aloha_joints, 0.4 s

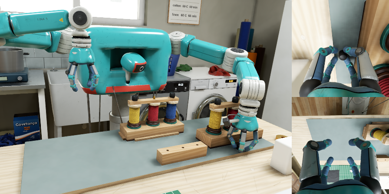R joints 76 70 -53 129 104 -99 31, 340 -245 226, -1 0 -100, 70 71 -1, 60, tips 0 -37 123, 36 0 123, 0 37 123, -36 0 123. L joints 72 45 -75 67 -94 78 -99, 563 274 28, 0 0 -100, -71 -71 0, 25, tips 0 20 124, 17 0 123, 0 -19 123, -21 0 124. Torso joints 483. Base. Camera 1123 -358 422, -88 39 -28, 39 92 5
[1.250, 0.779, -1.315, 1.169, -1.635, 1.362, -1.728, 0.20, 0.000, 0.020, 0.124, 0.017, 0.000, 0.123, 0.000, -0.019, 0.123, -0.021, 0.000, 0.124, 1.328, 1.228, -0.919, 2.252, 1.818, -1.726, 0.548, 0.48, 0.000, -0.037, 0.123, 0.036, 0.000, 0.123, 0.000, 0.037, 0.123, -0.036, 0.000, 0.123, 0.483, 0.000, 0.000, 0.000]

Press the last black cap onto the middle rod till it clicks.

[1.250, 0.779, -1.315, 1.169, -1.635, 1.362, -1.728, 0.15, 0.000, 0.020, 0.123, 0.010, 0.000, 0.123, 0.000, -0.012, 0.123, -0.022, 0.000, 0.123, 1.323, 1.244, -0.914, 2.252, 1.821, -1.729, 0.533, 0.48, 0.000, -0.036, 0.123, 0.036, 0.000, 0.123, 0.000, 0.037, 0.123, -0.036, 0.000, 0.123, 0.483, 0.000, 0.000, 0.000]
